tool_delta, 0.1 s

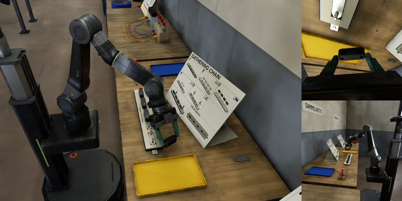R 81 696 651, 29 87 -40, 81 1 59, 73. Base. Camera 793, 0 61 79, 100 0 0

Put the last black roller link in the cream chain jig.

R516501485492500485490
